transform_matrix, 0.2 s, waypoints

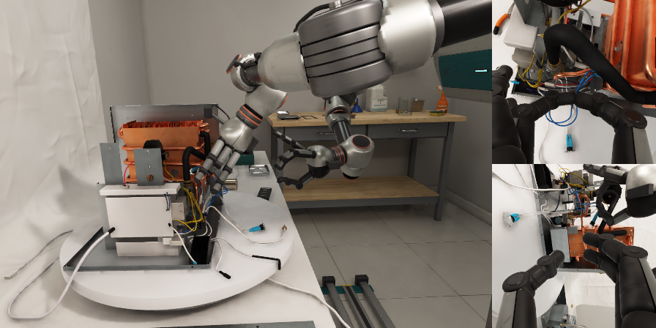R 521 -52 226, 90 39 -17, 17 3 98, 24, tips 0 -22 145, 23 20 146, 0 20 146, -23 103 129. L 691 65 261, 62 9 -78, 24 -97 8, 0, tips 0 9 130, 23 -81 143, 0 -4 132, -23 -85 143. Base. Camera 475 794 475, 16 -95 -26, -99 -16 -3
right matrix: -0.392 0.173 0.904 0.521 0.919 0.028 0.393 -0.052 0.042 0.985 -0.170 0.226; gripper: 0.024; thumb: 0.000 -0.022 0.145; index: 0.023 0.020 0.146; middle: 0.000 0.020 0.146; ring: -0.023 0.103 0.129
left matrix: 0.744 0.244 0.622 0.691 0.238 -0.967 0.093 0.065 0.624 0.079 -0.778 0.261; gripper: 0.000; thumb: 0.000 0.009 0.130; index: 0.023 -0.081 0.143; middle: 0.000 -0.004 0.132; ring: -0.023 -0.085 0.143
base: 0.000 0.000 0.000

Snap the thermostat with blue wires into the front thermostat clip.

right matrix: -0.391 0.173 0.904 0.522 0.919 0.028 0.392 -0.052 0.042 0.985 -0.170 0.226; index: 0.023 0.020 0.147; middle: 0.000 0.020 0.147
left matrix: 0.745 0.244 0.620 0.679 0.238 -0.967 0.095 0.063 0.623 0.077 -0.779 0.266; thumb: 0.000 0.003 0.126; middle: 0.000 0.006 0.126; ring: -0.023 -0.090 0.139
